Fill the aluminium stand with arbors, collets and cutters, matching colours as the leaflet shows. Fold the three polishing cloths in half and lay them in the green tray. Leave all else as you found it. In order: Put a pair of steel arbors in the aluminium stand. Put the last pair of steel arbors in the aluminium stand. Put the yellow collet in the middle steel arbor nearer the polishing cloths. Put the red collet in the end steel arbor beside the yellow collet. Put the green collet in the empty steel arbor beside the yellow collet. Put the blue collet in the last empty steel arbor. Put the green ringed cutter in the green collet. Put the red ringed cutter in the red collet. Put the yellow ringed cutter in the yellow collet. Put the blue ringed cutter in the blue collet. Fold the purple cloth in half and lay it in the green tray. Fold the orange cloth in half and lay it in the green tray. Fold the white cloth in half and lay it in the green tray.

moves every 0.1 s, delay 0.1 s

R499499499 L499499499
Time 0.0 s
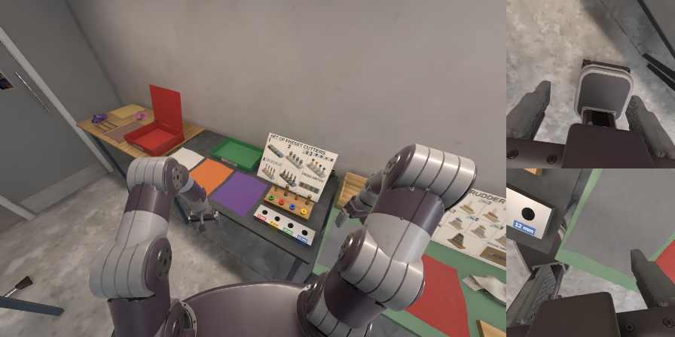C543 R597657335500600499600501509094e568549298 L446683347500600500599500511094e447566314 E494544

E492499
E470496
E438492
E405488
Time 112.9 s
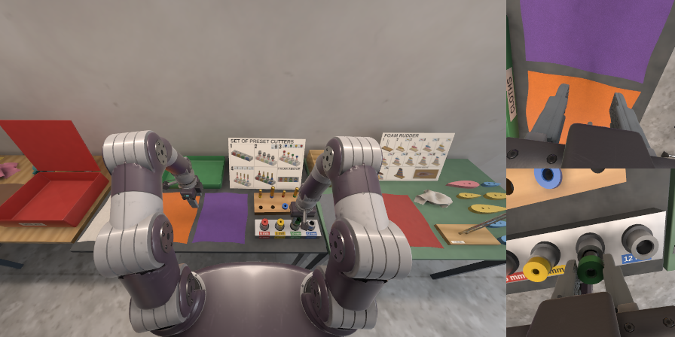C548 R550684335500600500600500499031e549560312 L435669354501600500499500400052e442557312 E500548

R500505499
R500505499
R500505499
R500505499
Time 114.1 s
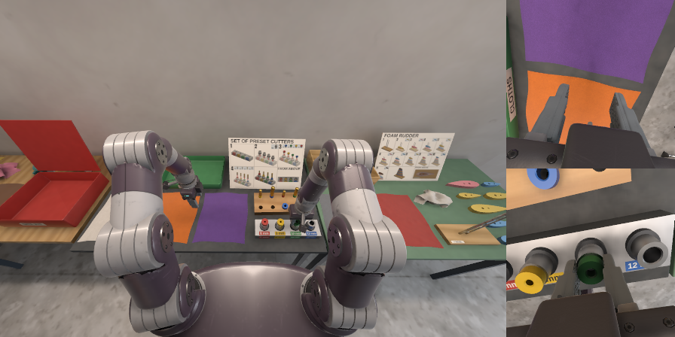C548 R550689335500600500600500499031e549564315 L435669354501600500499500400052e442557312 E500548

hold
hold
hold
R501499499500500500514
hold
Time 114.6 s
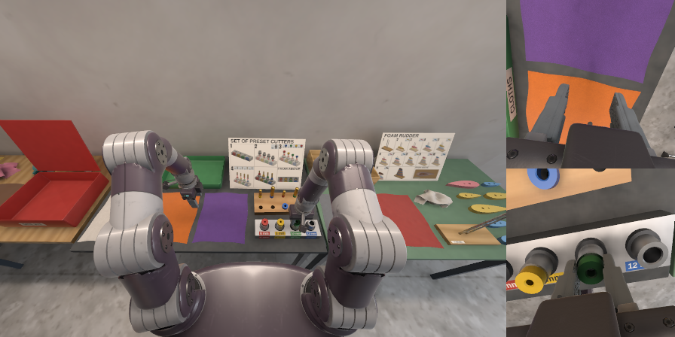C548 R550689335500600500600500499031e549564315 L435669354501600500499500400052e442557312 E500548

hold
hold
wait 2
R499492499
R499484500
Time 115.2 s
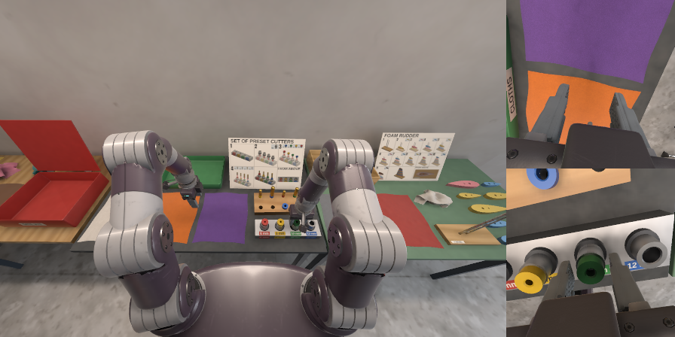C548 R550689335500600500600500499045e549564315 L435669354501600500499500400052e442557312 E500548

R498481505
R496483511
R493491521
R492498527
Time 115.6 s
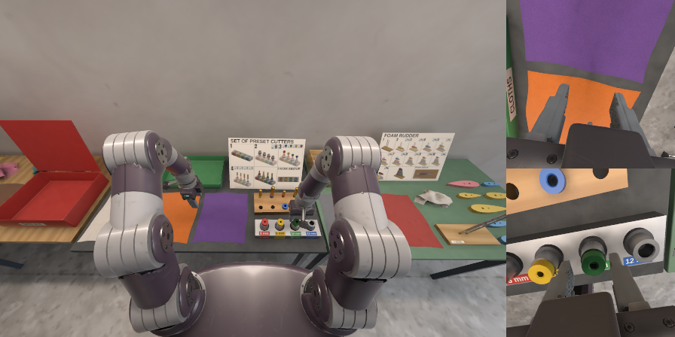C548 R549682337500600500600500499045e548560312 L435669354501600500499500400052e442557312 E500548

R491502530
R491503530
R492506527
R493511524
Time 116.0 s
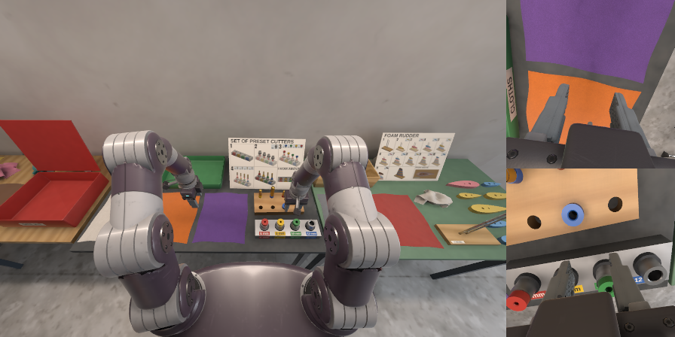C548 R546683350500600500600500499045e545563317 L435669353501600500499500400052e442557312 E500548

R494518521
R495521518
R496518513
R498512507
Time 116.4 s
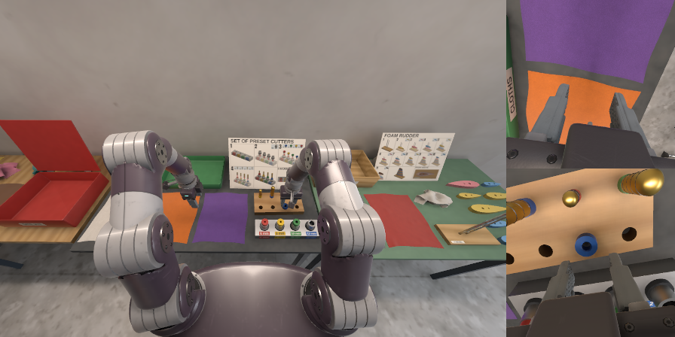C548 R543690360500600499600500499045e544572324 L435669353501600500499500400052e442557312 E500548

R499506502
hold
hold
hold
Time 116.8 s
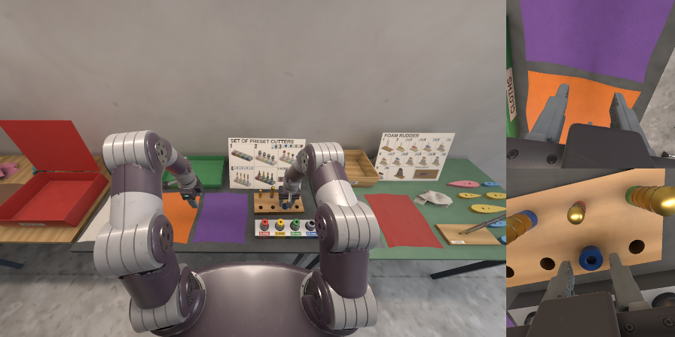C548 R542693362500600500600500499045e543576326 L435669353501600500499500400052e442557312 E500548

hold
R500502500
R500504500
R501505499
R501505499
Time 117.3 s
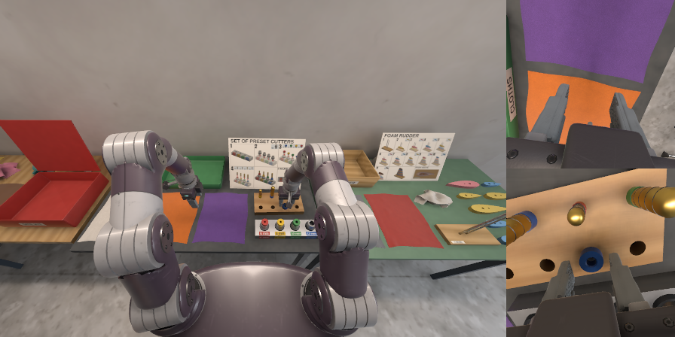C548 R542694362500600500600500499045e543576326 L435669353501600500499500400052e442557312 E500548

R500505499
R500505499
R500505499
R501505499
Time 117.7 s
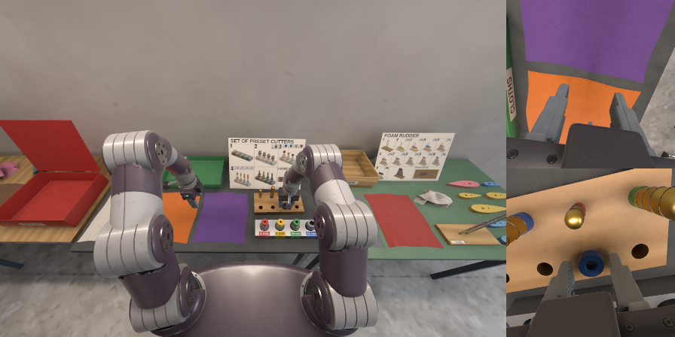C548 R542697362500600500600500499045e543578327 L435669353501600500499500400052e442557312 E500548

R501505499
R500504499
R500503500
R500502500
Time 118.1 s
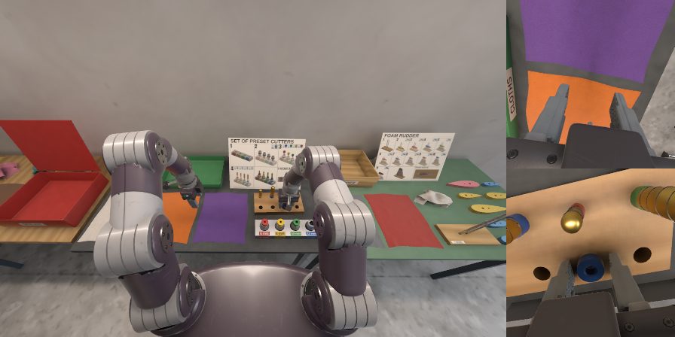C548 R542699362500600500600500499045e543580328 L435669353501600500499500400052e442557312 E500548

R500501499
hold
hold
hold
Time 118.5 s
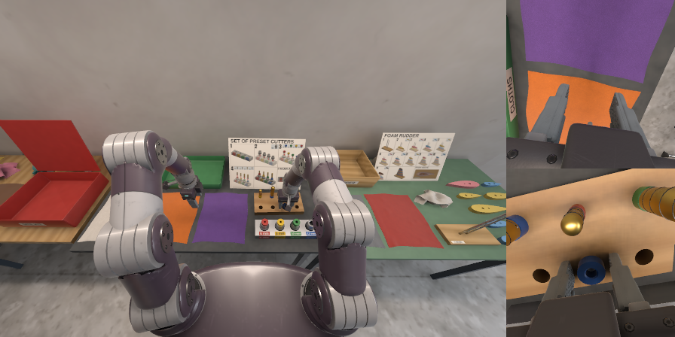C548 R542700362500600500600500499045e543581328 L435669353501600500499500400052e442557312 E500548

R500499499500500501460
R500499499500500501460
R501499499500501500460
R501499499500500500490
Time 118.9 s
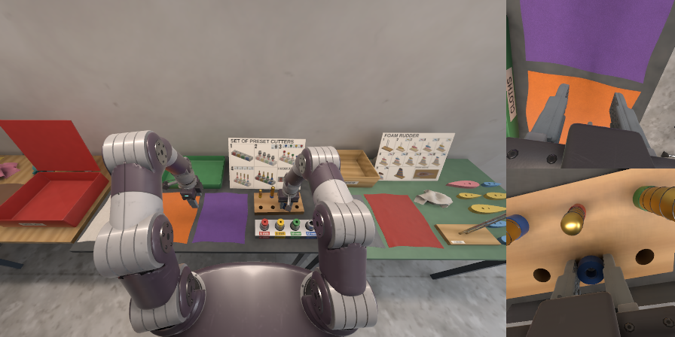C548 R542700362500600500600500498031e543581328 L435669353501600500499500400052e442557312 E500548

R500499499500500500490
R500499499500500500490
hold
hold
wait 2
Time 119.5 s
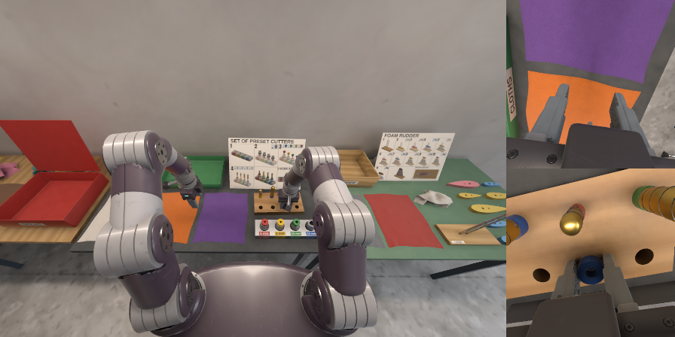C548 R542700362500600500600500498031e543581328 L435669353501600500499500400052e442557312 E500548

R500493499
R500485499
R500478499
R501474499
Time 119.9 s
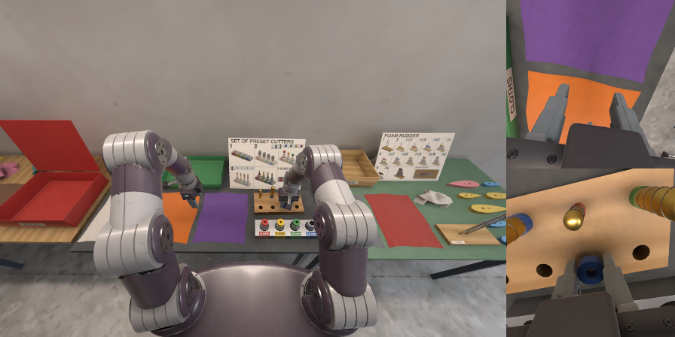C548 R542696362500600500600500498031e543579327 L435669353501600500499500400052e442557312 E500548

R501473499
R502475497500500500500
R504477495
R508481491
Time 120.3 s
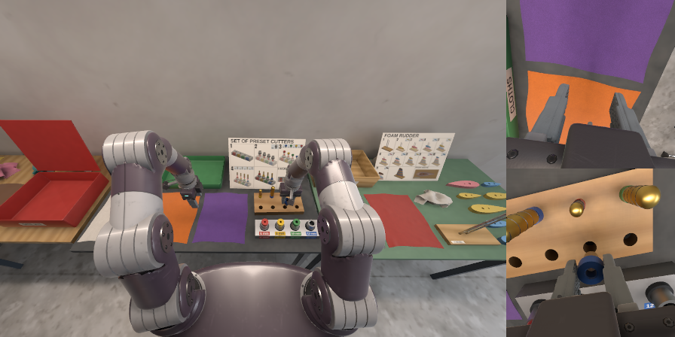C548 R543685361500600501600500498031e544570323 L435669353501600500499500400052e442557312 E500548

R512485488
R514488485
R516491482
R518493481
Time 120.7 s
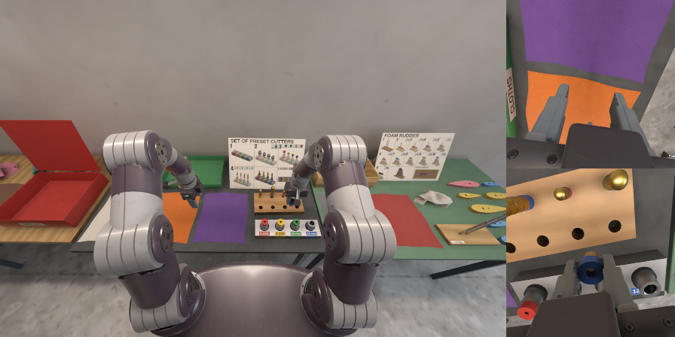C548 R548679356499600501600501498031e547564318 L435669353501600500499500400052e442557312 E500548

R519493480
R519493480
R518494480
R518494480
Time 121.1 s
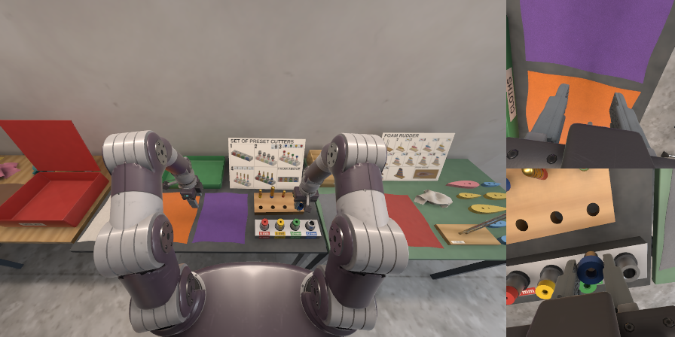C548 R556677348499600501600501498031e551559313 L435669353501600500499500400052e442557312 E500548

R519496481
R519498481
R518501480
R518502480
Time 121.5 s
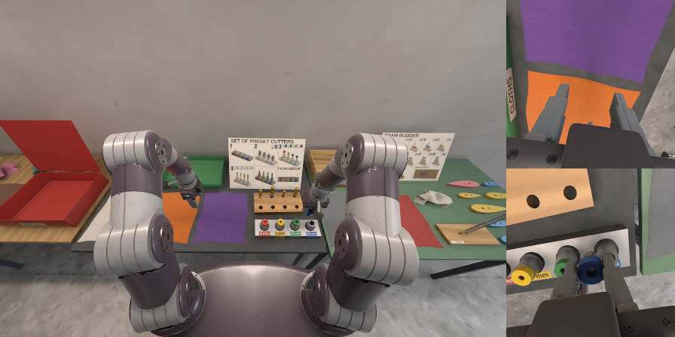C548 R563676340499600501600501498031e556556308 L435669354501600500499500400052e442557312 E500548

R514501485
R509501490
R505500495
hold
